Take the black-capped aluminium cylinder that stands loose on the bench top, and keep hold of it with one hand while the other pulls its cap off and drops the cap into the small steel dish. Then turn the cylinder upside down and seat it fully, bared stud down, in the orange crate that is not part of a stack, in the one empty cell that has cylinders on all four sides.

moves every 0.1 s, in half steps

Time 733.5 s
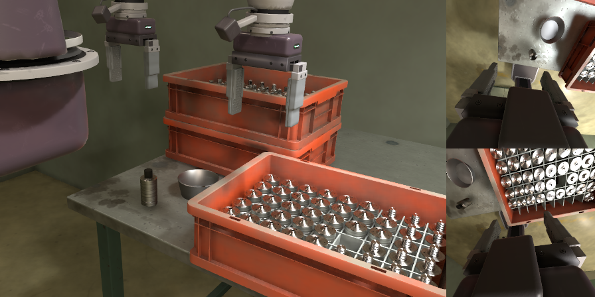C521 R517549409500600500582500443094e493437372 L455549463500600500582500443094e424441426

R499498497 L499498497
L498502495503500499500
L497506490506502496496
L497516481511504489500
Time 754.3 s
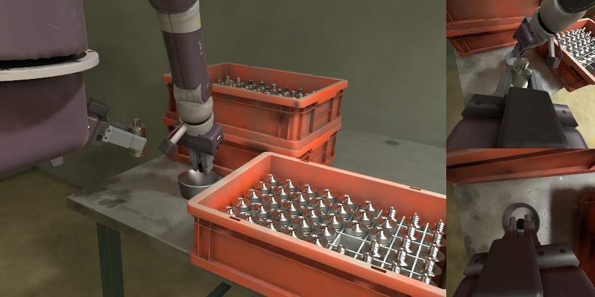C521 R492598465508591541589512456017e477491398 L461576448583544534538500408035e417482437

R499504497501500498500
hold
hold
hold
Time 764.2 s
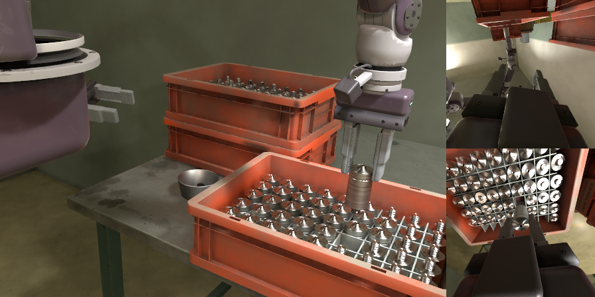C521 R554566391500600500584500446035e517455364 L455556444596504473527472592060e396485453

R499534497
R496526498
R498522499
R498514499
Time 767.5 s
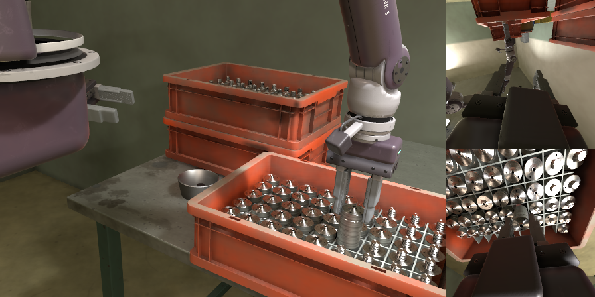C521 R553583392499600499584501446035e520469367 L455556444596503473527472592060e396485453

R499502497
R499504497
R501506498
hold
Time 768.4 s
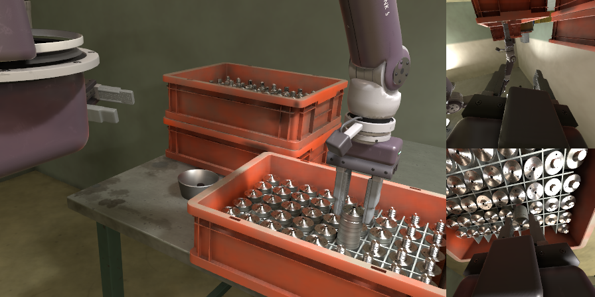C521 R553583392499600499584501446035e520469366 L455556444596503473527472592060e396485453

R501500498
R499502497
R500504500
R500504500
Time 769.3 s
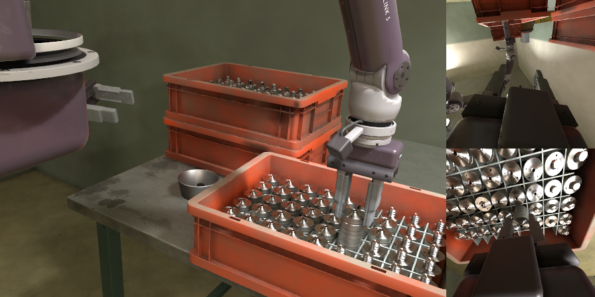C521 R554584392499600499584501446035e521471367 L454556444596503473527472592060e396485453

R499514497
R498520499
R498524499
R498524499
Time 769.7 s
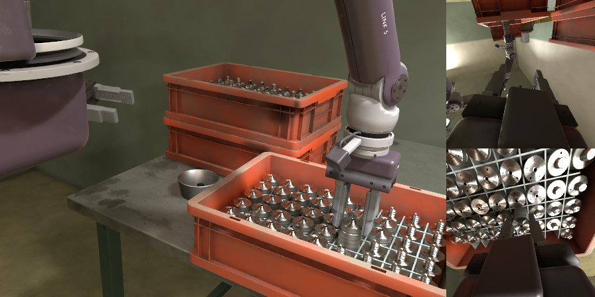C521 R553589392499600499584501446035e521475367 L455556444596503473527472592060e396485453

R499516497
R499510497500500500510
R498502499500500500508
hold
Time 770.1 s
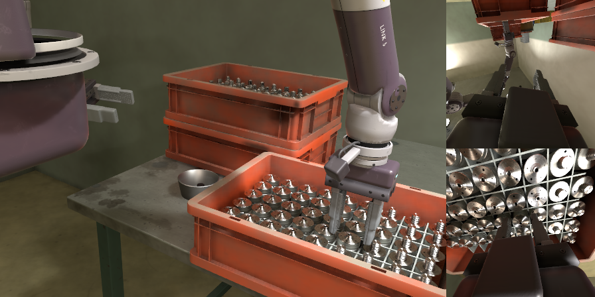C521 R554592392499600499584501446045e522478367 L454556444596503473527472592060e396485453

hold
hold
hold
R499486497
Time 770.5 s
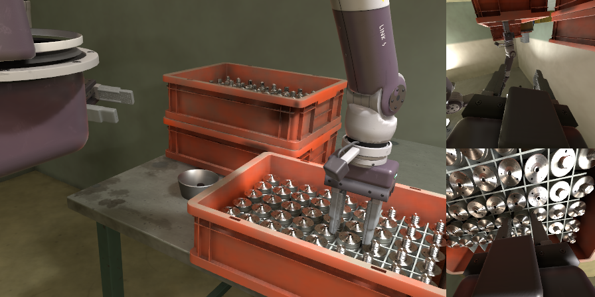C521 R553592392499600499584501446043e522478367 L454556444596503473527472592060e396485453

R499468497
R501438498
R500414500
R500402500
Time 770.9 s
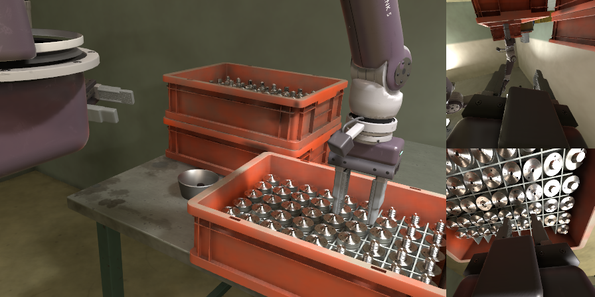C521 R554580392499600500584501446043e520467366 L455556444596503473527472592060e396485453

R498406499
R499428497
R501454498
R501478498
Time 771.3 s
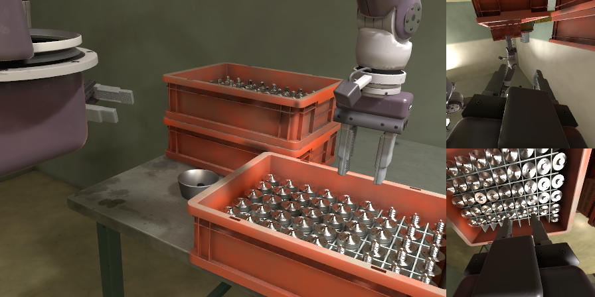C521 R554565392499600500584501446043e517456364 L454556444596503473527472592060e396485453

hold
hold
hold
hold
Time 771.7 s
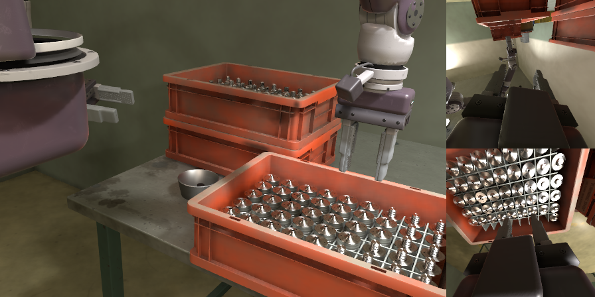C521 R554565392498600499584501446043e517456364 L455556444596503473527472592060e396485453

hold
hold
hold
hold
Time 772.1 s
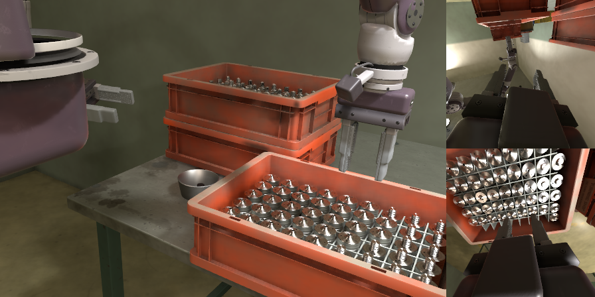C521 R554565392498600499584501446043e517456364 L454556444596503473527472592060e396485453

hold
hold
hold
hold
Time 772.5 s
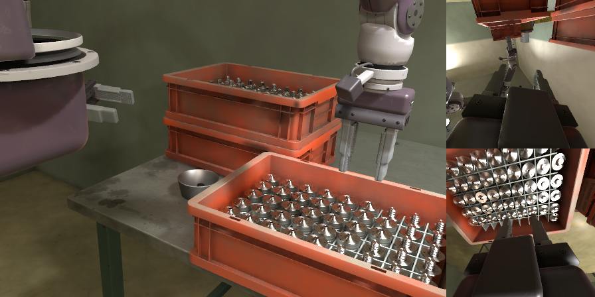C521 R554565392498600499584501446043e517456364 L454556444596503473527472592060e396485453

done
